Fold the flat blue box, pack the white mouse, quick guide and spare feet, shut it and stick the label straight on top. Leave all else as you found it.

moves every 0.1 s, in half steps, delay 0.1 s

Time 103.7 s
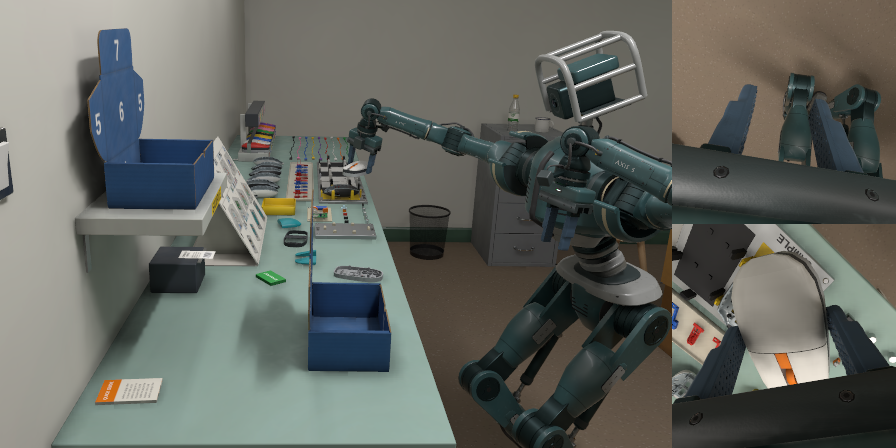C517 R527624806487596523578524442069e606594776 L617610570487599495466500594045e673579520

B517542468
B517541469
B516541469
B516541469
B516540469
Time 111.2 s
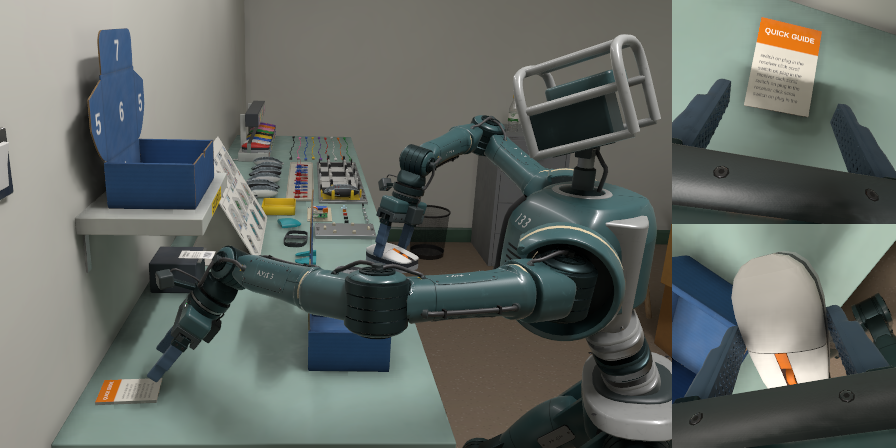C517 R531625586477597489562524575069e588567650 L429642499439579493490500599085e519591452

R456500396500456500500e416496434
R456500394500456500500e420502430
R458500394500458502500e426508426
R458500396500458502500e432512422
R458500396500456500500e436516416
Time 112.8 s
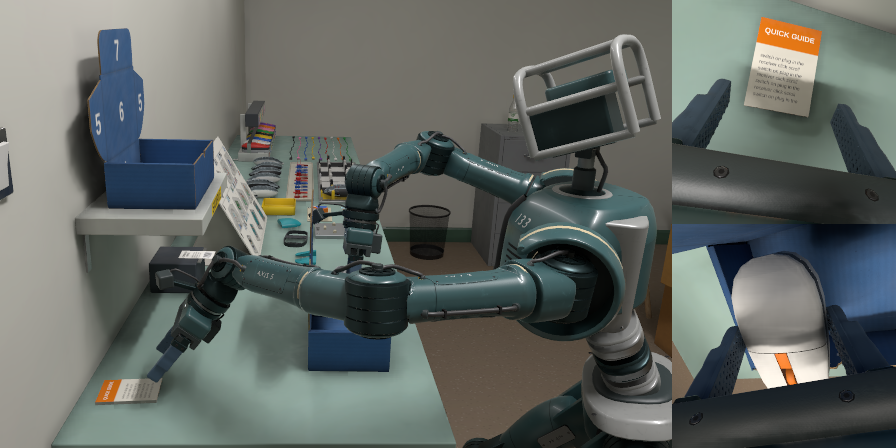C517 R512626535490596476498524597069e557571613 L429642499439579493490500599085e519591452

hold
hold
R496540498
R490578498
R488594500
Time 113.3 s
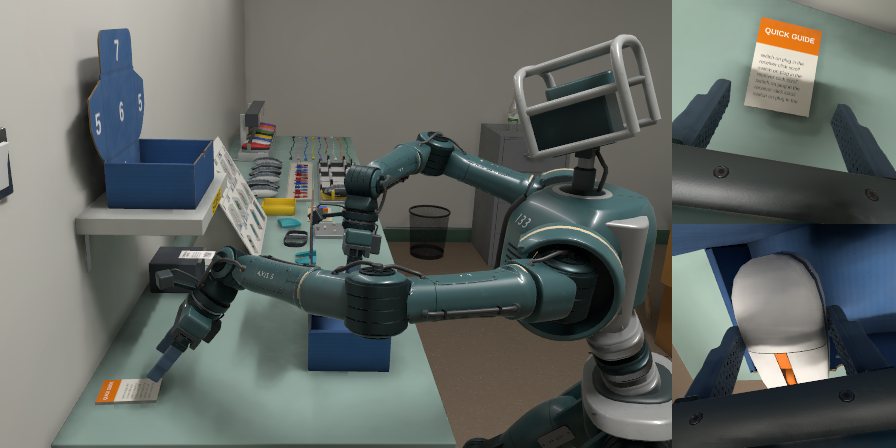C517 R511631536490597476498524597069e556575613 L429642499439579493490500599085e519591452

R488586500
R494572500
R498554500
R500528500
hold
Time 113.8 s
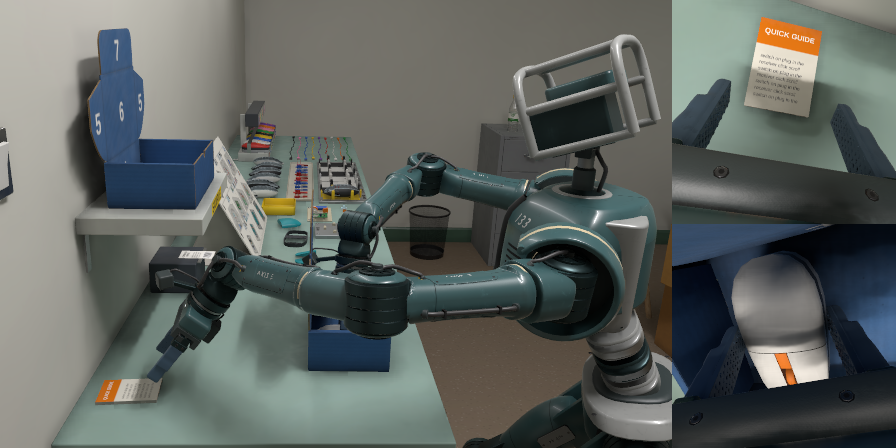C517 R509650536490597476498524597069e554584612 L429642499439579493490500599085e519591452

hold
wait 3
R500498498
hold
hold
hold
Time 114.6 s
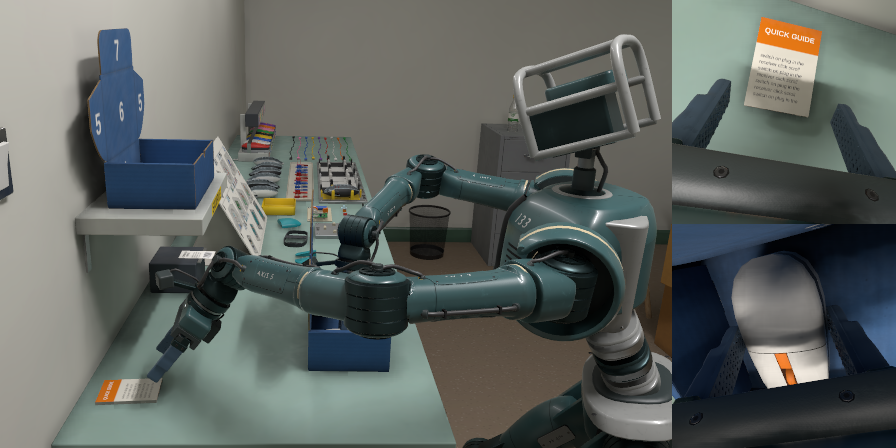C517 R509651535490597476498524597069e554584612 L429642499439579493490500599085e519591452

R502500500500500500512
hold
hold
hold
R500478500
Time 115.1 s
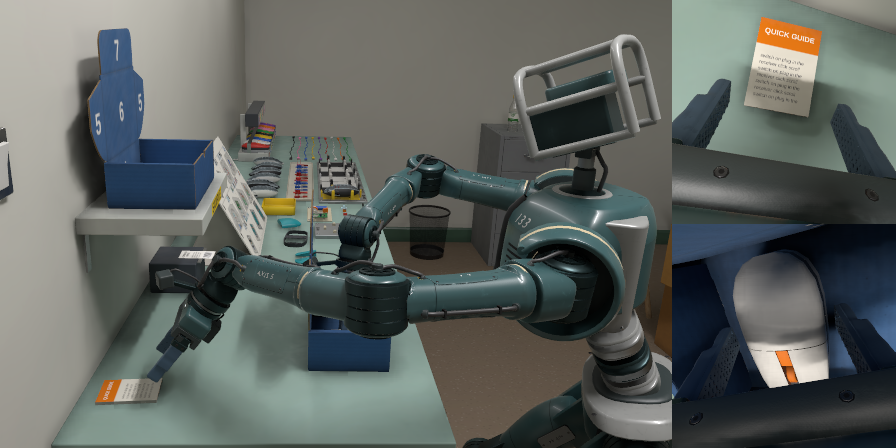C517 R509650535490597476498524597081e554584612 L429642499439579493490500599085e519591452

R502440500
R504412500e512450504
R504404500
R516408500
R534414502
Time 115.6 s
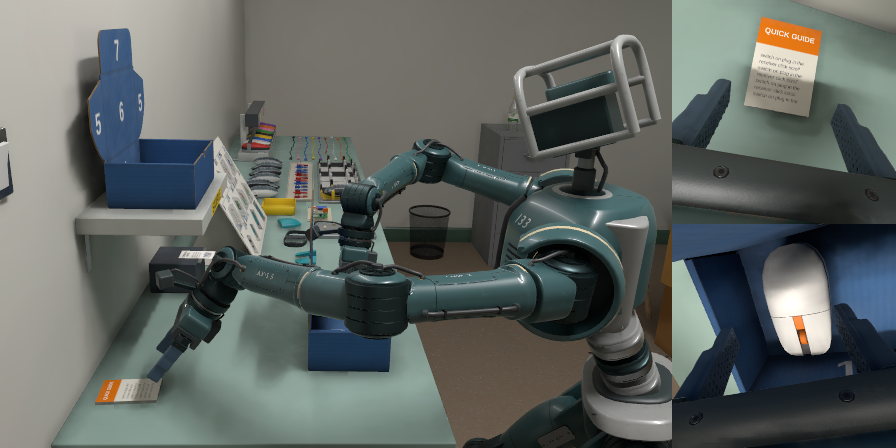C517 R511630535490596476498524597081e557573613 L429642499439579493490500599085e519591452

R554426502
R568436502
R558456500
R530480500
hold
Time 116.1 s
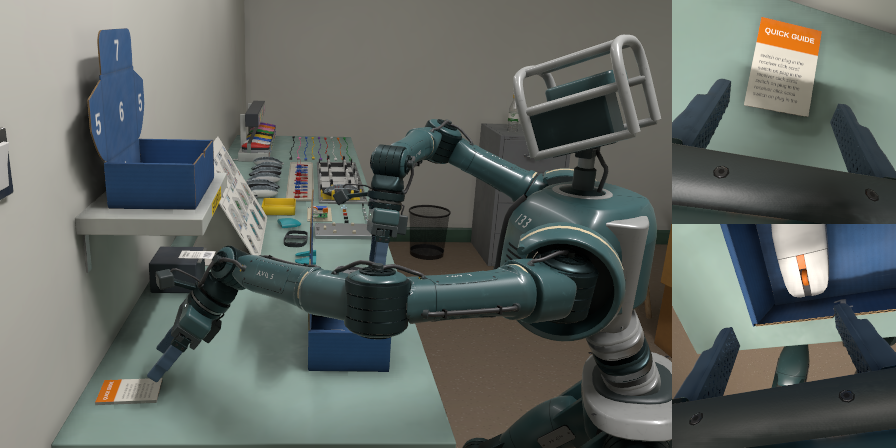C517 R524615536490596476498524597081e562565618 L429642499439579494490500599085e519591452

hold
hold
R500500500
R500500506500498500511 L492502498
R500500538504496500500e514494524 L458514494500498500500
R502500574510494500500 L426530492
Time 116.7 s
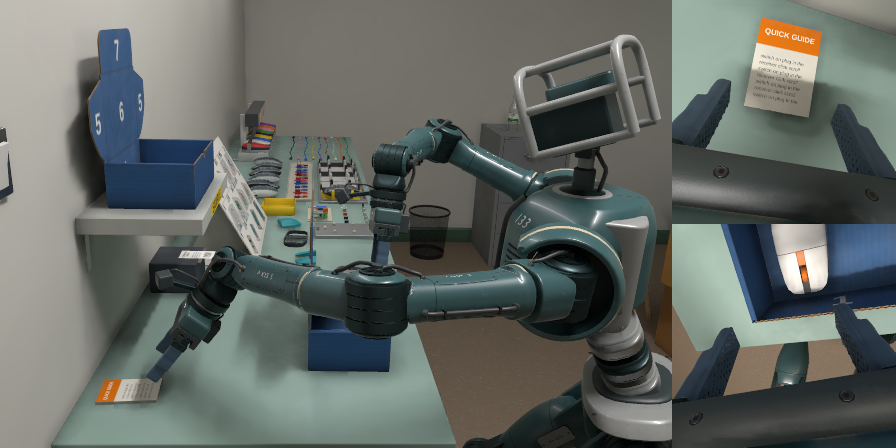C517 R524616537490597476497524597088e563565620 L428642499439579493490500599085e517592455

R502500596514494502500 L434548494
R502502600514494502500 L464558496500500500496
R502500598514492500500 L486542496
R504500598514492500500
R504502598514492500500e540502550 L500500500500500502496
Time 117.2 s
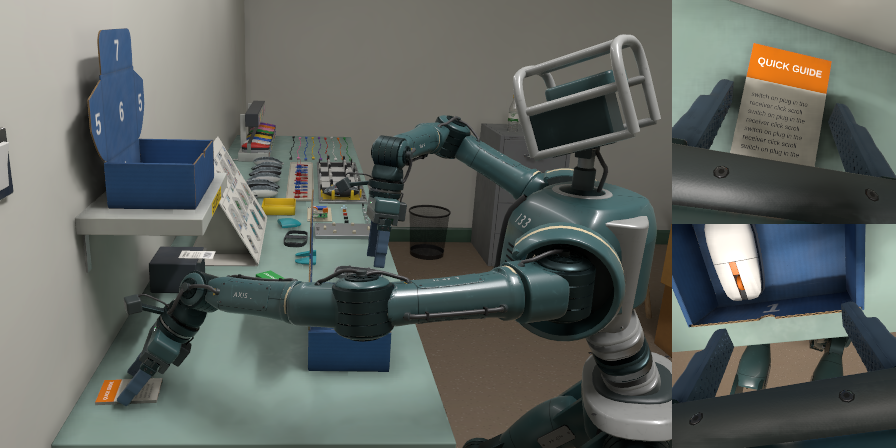C517 R524616562490599487490512599092e572565635 L416653497439579493489500599081e515598465

R504500600514492500500e542500546 L500498500
R502500600514492500500e542504544 L500500500500500500496
R502500594512494502500e542506540
R502500560508496500500 L500500500500500500496
R500500522
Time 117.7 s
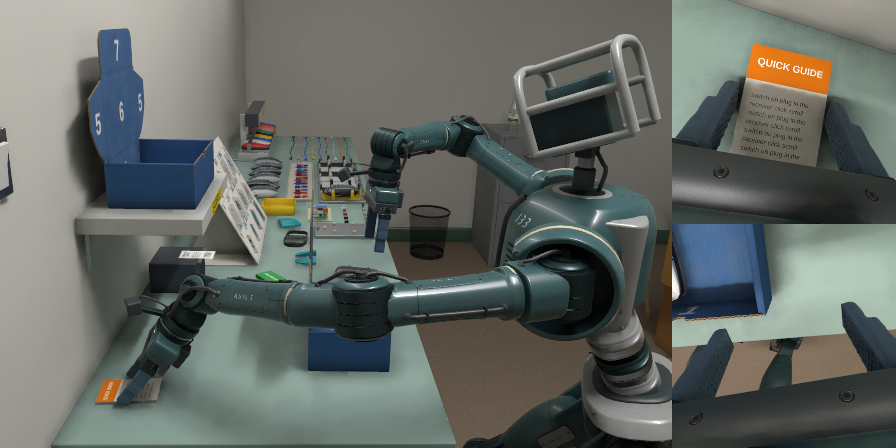C517 R525616588490599497484501599092e582566646 L416653497439579493489500599070e515598465

L500500500500500500496
L500500500
R500500500
hold
R494502518500498500500 L506486502
R480504552500494500500 L516454502
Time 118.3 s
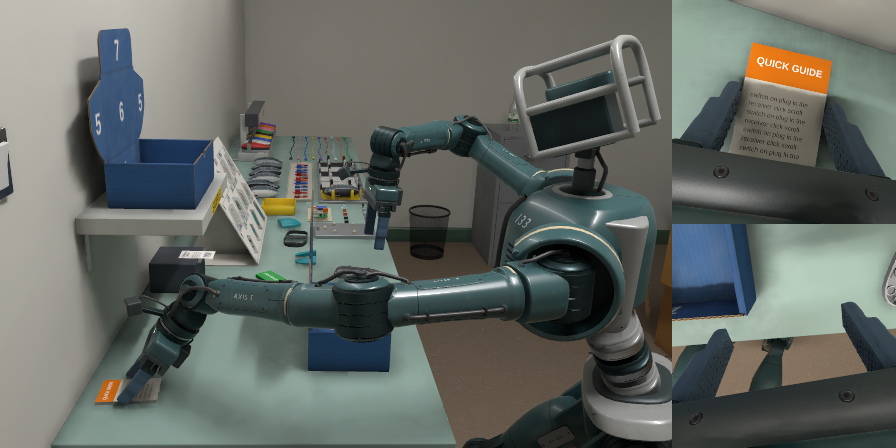C517 R524616589490599498483500599092e582567646 L416653497439579493489500599069e515598464

R470506582500490500500 L538436504e510458458
R468508592500490500500 L570444508
R468508592500490502500 L588454498500500498500
R466510592502488500500 L582446474502500496500
R474506576502490500500 L572436454502500494500
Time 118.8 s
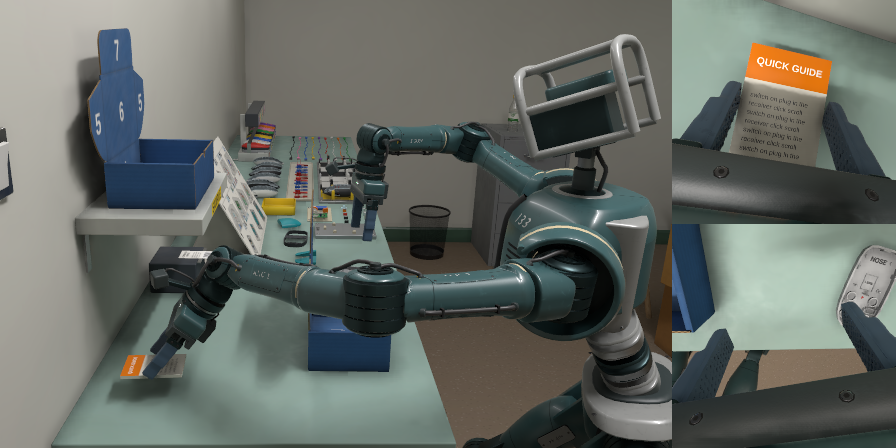C517 R516618611490599497474501597092e587573652 L432638497439579493489500599069e521589447

R486504540 L566434446500502492500
L566434444500502492500e544474436
L566434444500500492500
L566434446500500492500
L566434448500502492500
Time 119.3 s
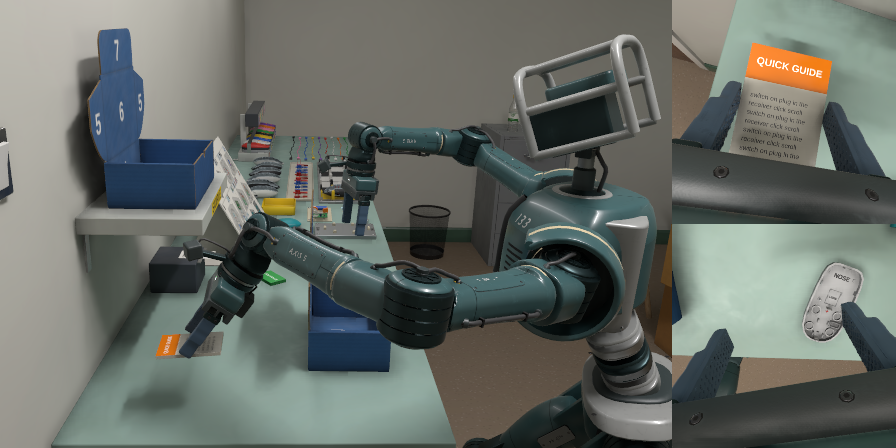C517 R514618619490599497471500596092e587574652 L450621483443582494490500600069e533583430

L572434454502502492500
L580436464502502492500
L586442482500502492500
L592452502500502492500
L596462522500500492500e518486488
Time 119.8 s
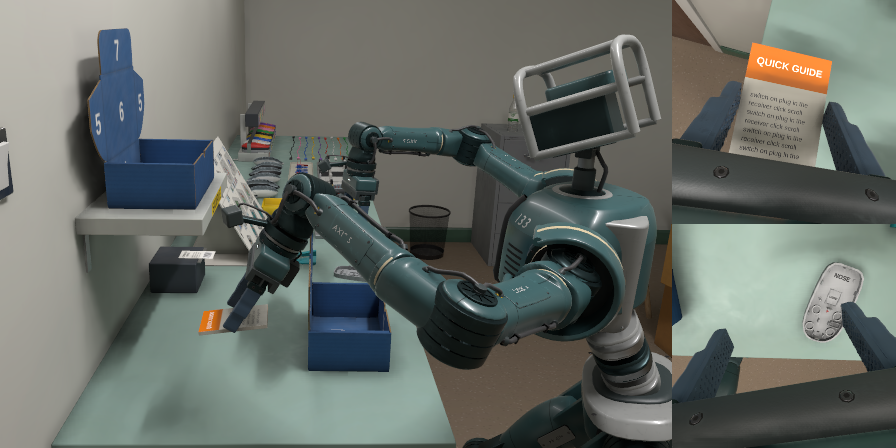C517 R514618618490599497471500596092e587574652 L471604475448585496492500600069e543583421

L596472540500500490500e506478500
L592482554500502490500
L588490564500502492500
L586494570502502492500
L582498576502502492500
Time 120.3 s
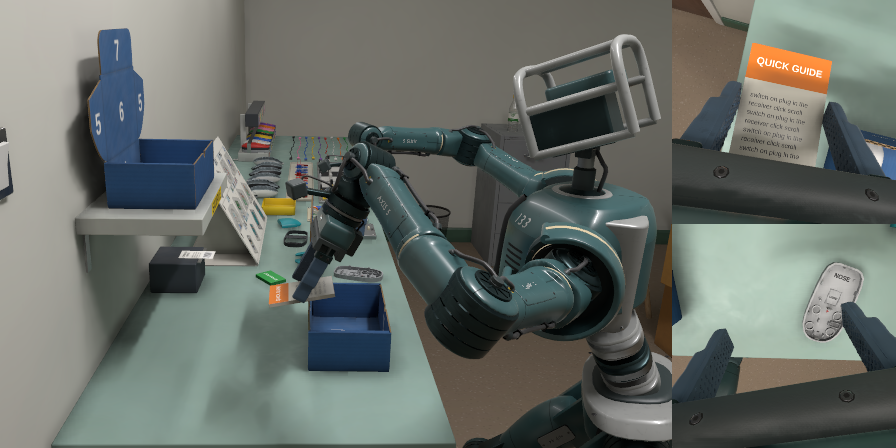C517 R514618618490599497471500596092e587574652 L495599487453588496493501600069e542577423

L574504582500502492500e466458548
L564510590500502492500
L552518596502502492500
L538526598502502492500
L524532600502502492500
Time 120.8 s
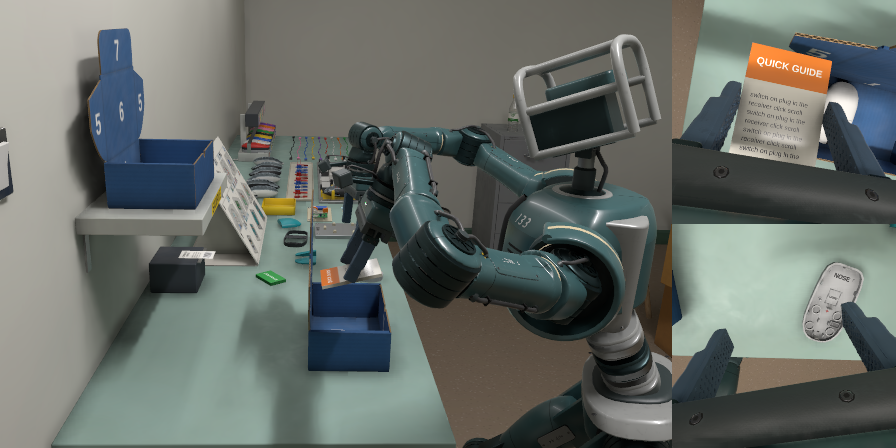C517 R514618618490599497471500596092e587574652 L512602510459591497495501600069e531567440

L510540602502502494500e458480594
L500544600500502494500e464486594
L494544598500502494500
L492544598502502494500
L490544598502502496500
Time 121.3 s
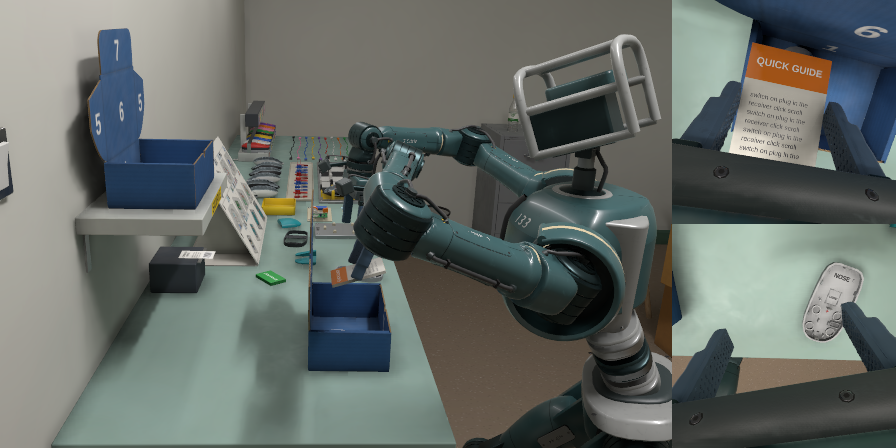C517 R514618618490599497471500596092e587574652 L514612537465594498496501600069e521565466

L488544598502502496500
L488546598502502494500
L492538580
L494518542
Le502496508
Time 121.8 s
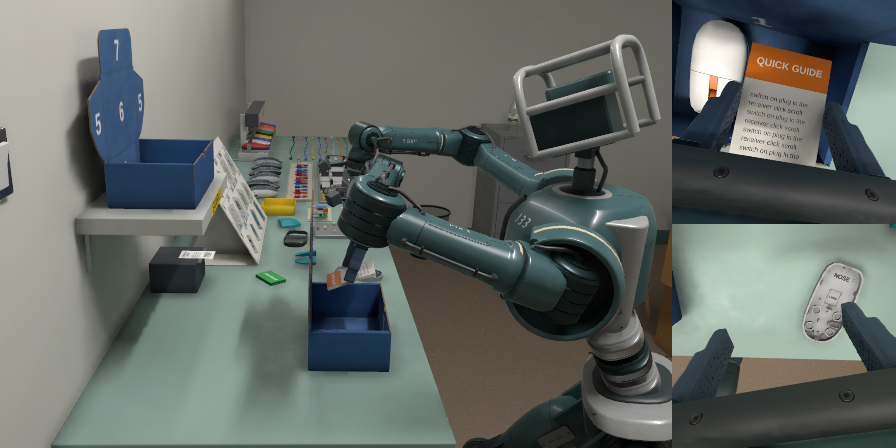C517 R514618619490599497471500596092e587574652 L511623560469595499497501600069e517570486

L498500498
hold
hold
L496538500
L492576500
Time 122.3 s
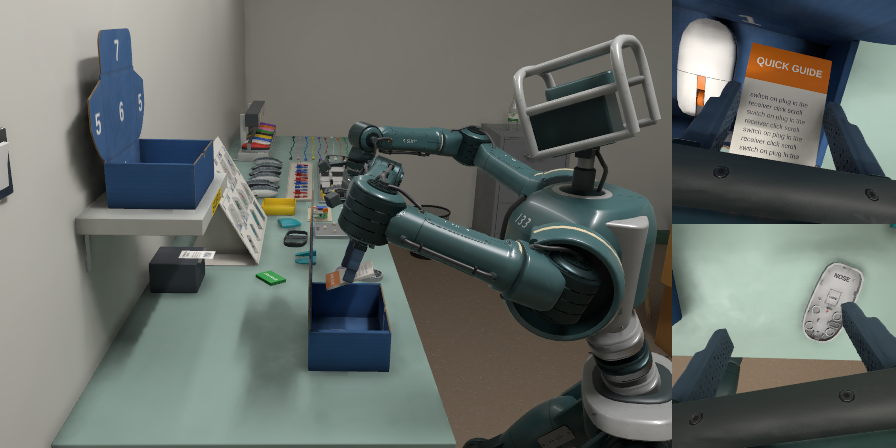C517 R514618618490599497471500596092e587574652 L511624560469595499497500600069e517570486

L490592502
L490586502e490540506
L494570500e494528506
L498556500
L500550500
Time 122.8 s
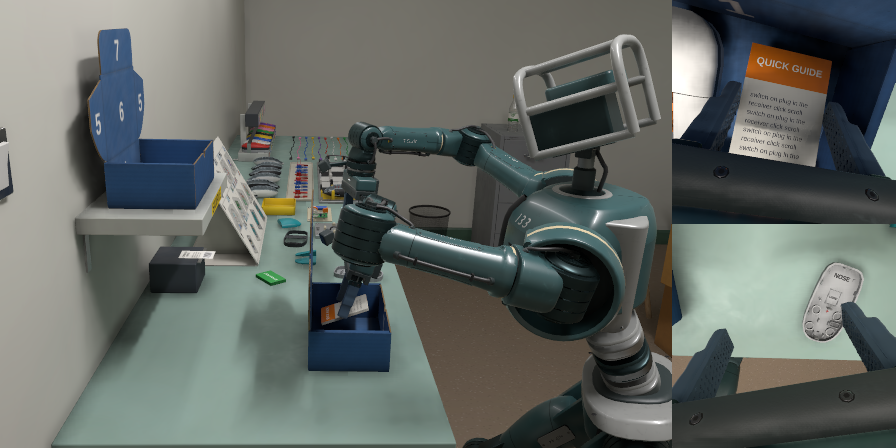C517 R514618618490599497471500596092e587574652 L509645561469595499497500600069e515580488

L500546500500502500500
L500528500
hold
hold
hold
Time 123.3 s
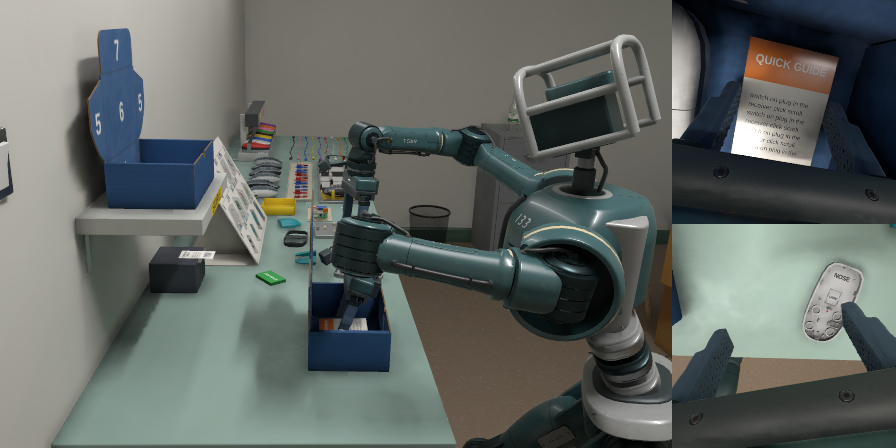C517 R514618618490599497471500596092e587574652 L509653561469595499498500600069e514584489

L502500500500500498512
hold
L500500500
hold
L500478500
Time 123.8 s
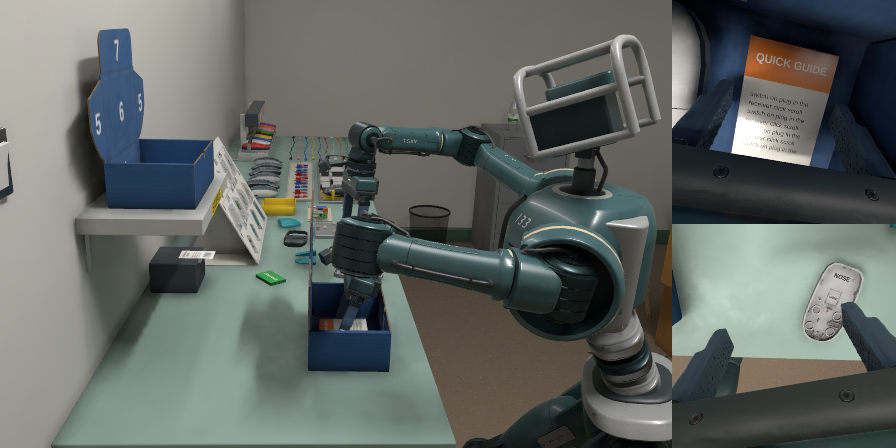C517 R514618618490599497471500596092e587574652 L509653561469595499498500600081e514584489

L502440500
L504410500
L504404500e512446494
L514408502
L534414502
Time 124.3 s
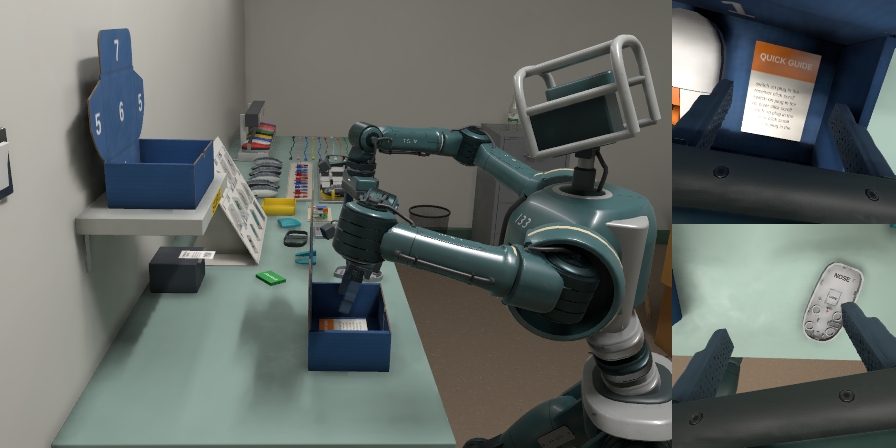C517 R514618618490599497471500596092e587574652 L510634560469595499498500600081e516573487

L554424502
L568436502
L558456502
L530480500
hold
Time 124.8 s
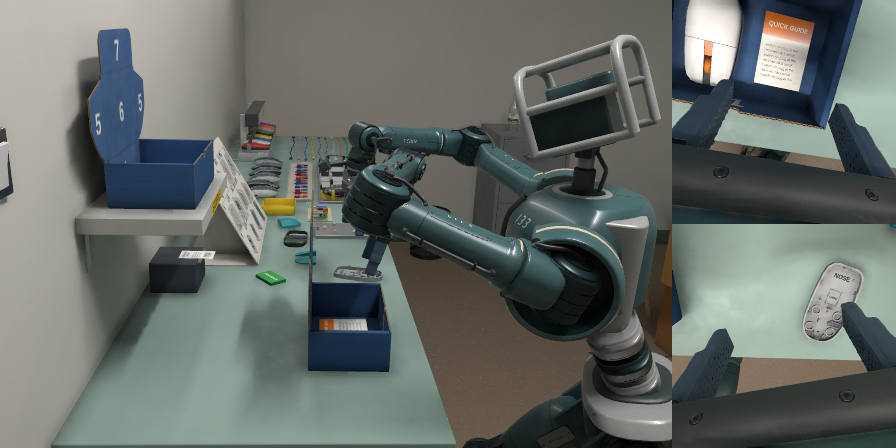C517 R514618618490599497471500596092e587574652 L524618561469595499498500600081e520565489

hold
hold
L500500500
R504498502500504500500
R518494506500528500500
R536490510500556502500e532484514
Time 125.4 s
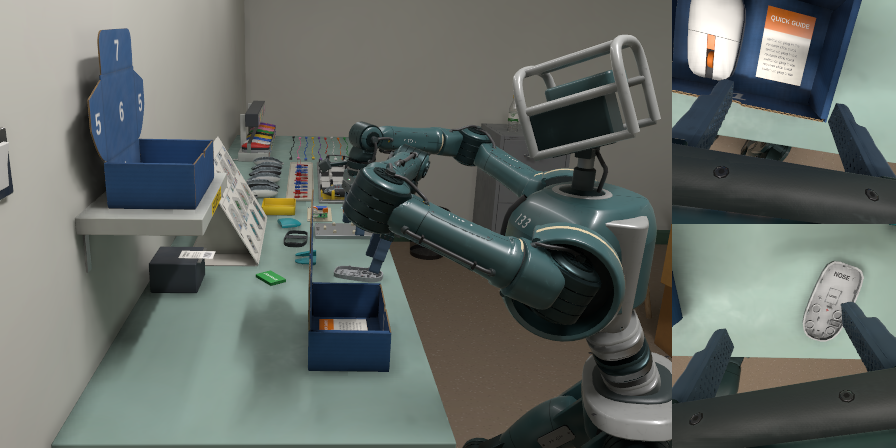C517 R515618619490599498479500598092e588573653 L524618561469595499498500600081e519565489

R546488512500568502500
R546488512500570502500
R546488512500570500500
R546488512500570500500
R546488512502572502500e534486508
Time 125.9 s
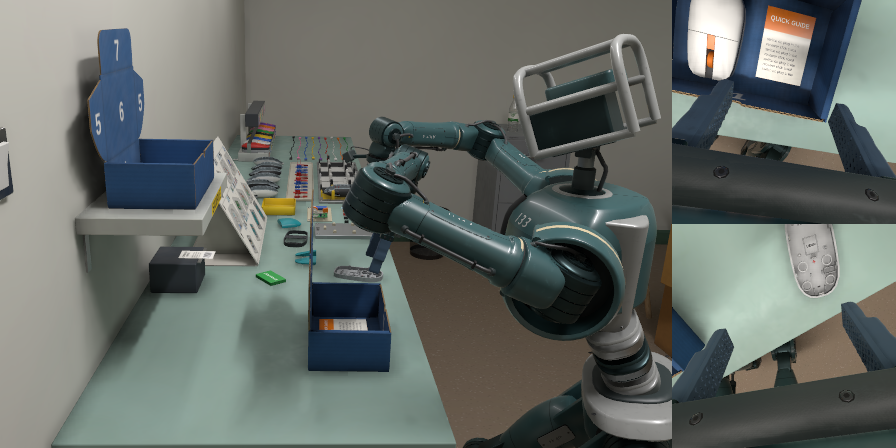C517 R527614622490599505542500591092e598570657 L524618561469595499498500600081e519565489

R546488512502570502500e532486506
R548486512500570500500e532490508
R548488510500570500500e530492508
R548488510500570500500e530492506
R544490510500566502500e530494506
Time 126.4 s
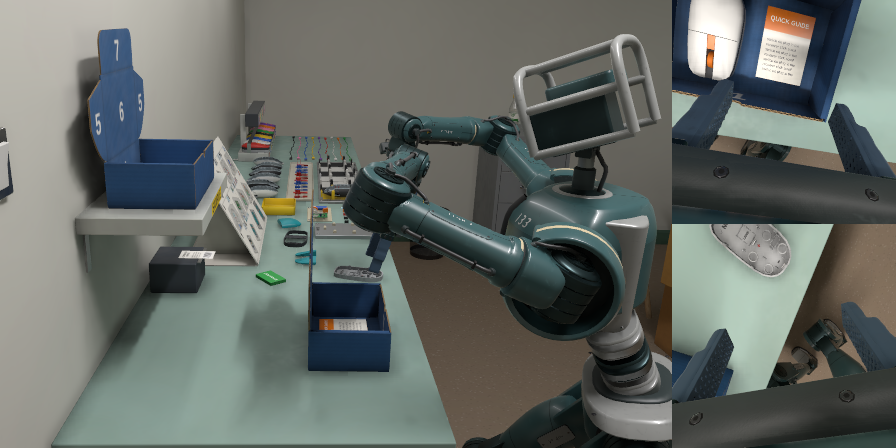C517 R540611625494599512588500547092e607568659 L524618561469595499498500600081e519565489

R528494508500542500500
R510498502500516500500
hold
hold
B500500501
B501497509
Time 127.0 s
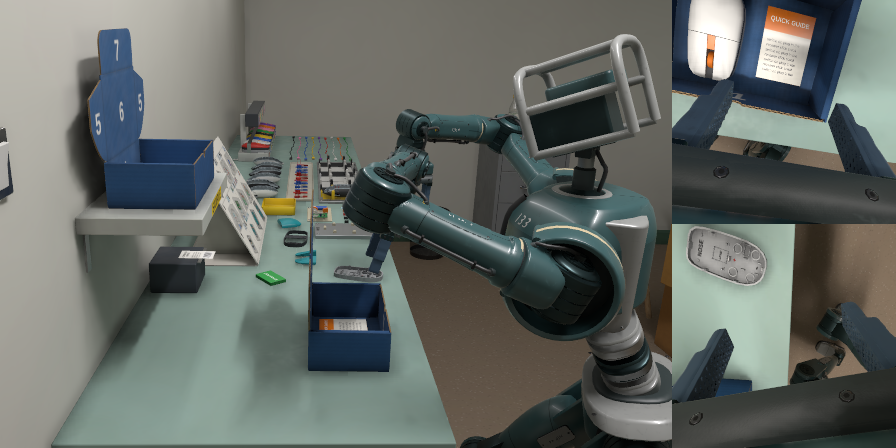C517 R543610626496599513595500530092e609567660 L524618561469595499498500600081e519565489

B503491524
B505484542
B506479556
B507477564
B508476568
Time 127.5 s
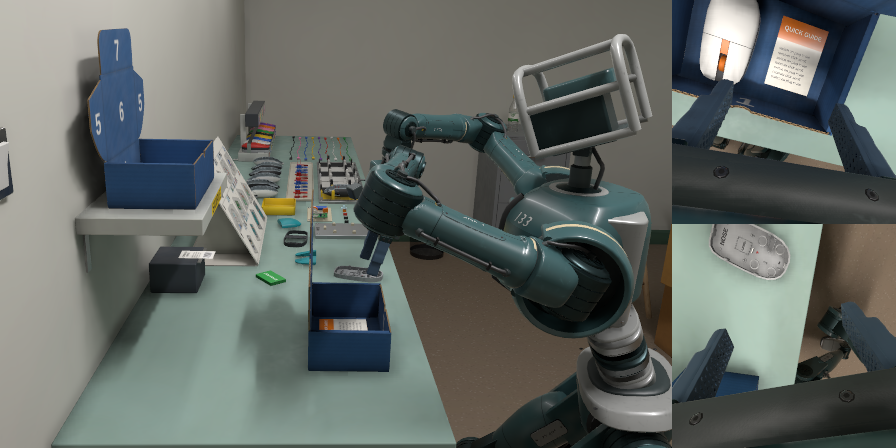C517 R531610623494599512590500543092e589567665 L521618555470595495484500599081e527565482

B509476567
B508478560
B506483548
B503489533
B501495516
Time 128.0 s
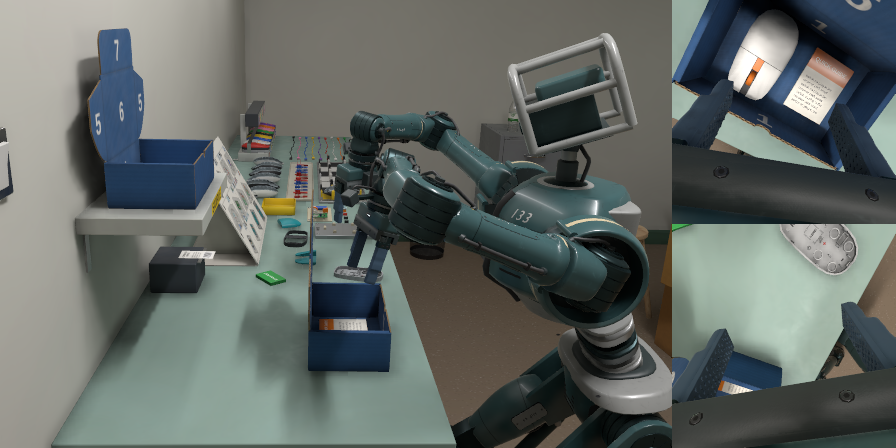C517 R513610613492599511579500561092e562567667 L517618545472595489464500593081e538565475

hold
hold
hold
hold
R466512510500500500496 L502496464504516498460
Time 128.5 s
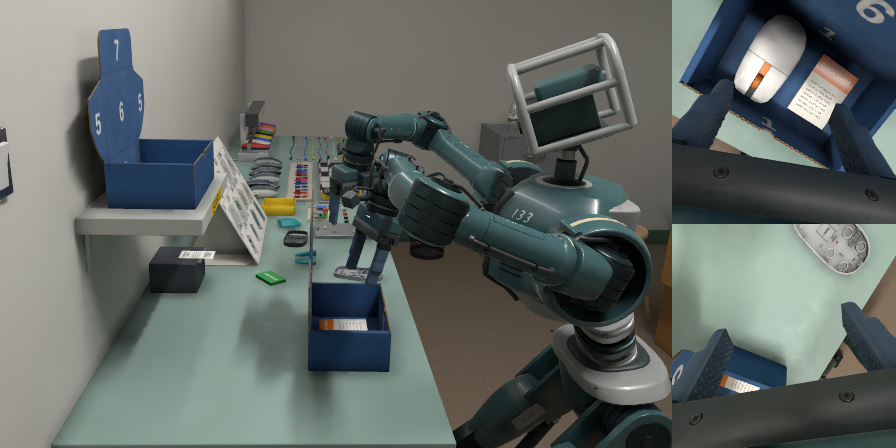C517 R512610612491599511578500562092e562567666 L517618544472595488462500593081e539565475

R432524518 L506490426508530494460
R418532520 L506488408510536494462
R418534522500498500496 L506488410508536494500
R420536526 L508488412508536494500
R420540524502500500496e466512474 L508488410508538494500
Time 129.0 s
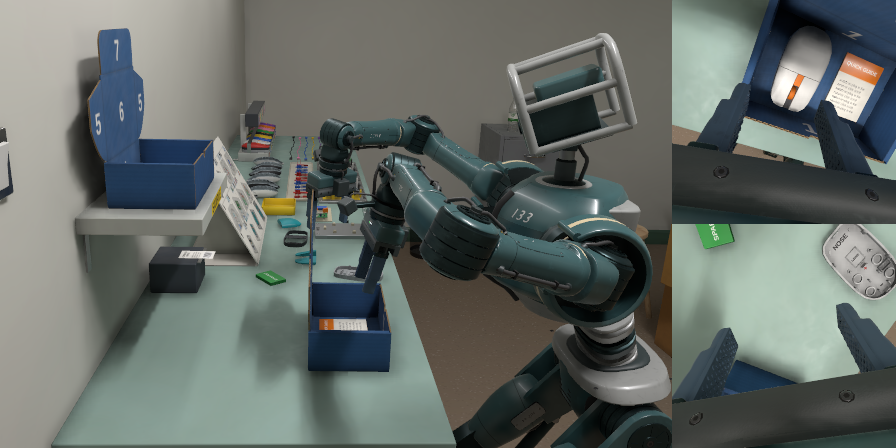C517 R494617617492599510578500563084e554571662 L519615524474597502489495599046e550572447

R422544518e464510468 L508488410508538494500
R424548510500500502496 L508488410506538494500
R428552492 L508488410506536494500
R438552478500500502496 L508488410508536492500e572524444
R462534480 L508488410508538492500
